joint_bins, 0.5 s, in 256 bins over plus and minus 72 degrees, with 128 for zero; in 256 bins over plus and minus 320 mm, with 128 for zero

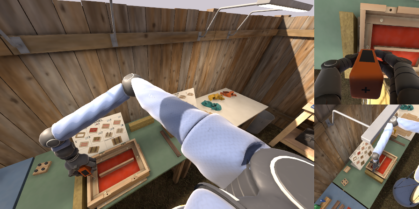R joints 89 -3 -110 96 -70 -3 -82, 600 227 176, 0 0 -100, 2 -100 0, 35, tips 0 -29 176, 15 29 177, -15 29 177. Torso joints 900. Base. Camera 134 -43 931, 71 -38 -60, -47 -88 0

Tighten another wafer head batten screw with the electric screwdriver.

128 128 128 128 128 128 128 35 128 128 129 128 128 128 128 127 128 128 128 128 128
